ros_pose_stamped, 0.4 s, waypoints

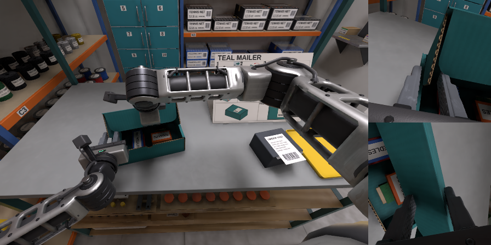R 504 -10 177, 59 -1 -80, 80 -2 59, 41. L 487 130 123, 97 1 -23, 1 -100 0, 24. Base. Head -15 45. Camera 118 -21 500, 68 -18 -71, -26 -97 0
right_pose: {position: {x: 0.5043, y: -0.0102, z: 0.1769}, orientation: {x: 0.678, y: 0.665, z: 0.220, w: 0.223}}
right_gripper: {position: 0.0407}
left_pose: {position: {x: 0.4865, y: 0.1301, z: 0.1234}, orientation: {x: -0.785, y: -0.003, z: -0.620, w: 0.002}}
left_gripper: {position: 0.0239}
base: {forward: 0.0000, left: 0.0000, turn_left: 0.000}
head: {pan: -0.260, tilt: 0.784}

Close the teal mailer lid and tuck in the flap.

right_pose: {position: {x: 0.5050, y: -0.0120, z: 0.1739}, orientation: {x: 0.680, y: 0.664, z: 0.218, w: 0.221}}
right_gripper: {position: 0.0399}
left_pose: {position: {x: 0.4538, y: 0.1596, z: 0.1310}, orientation: {x: -0.824, y: 0.041, z: -0.558, w: -0.086}}
left_gripper: {position: 0.0250}
base: {forward: 0.0000, left: -0.0001, turn_left: 0.000}
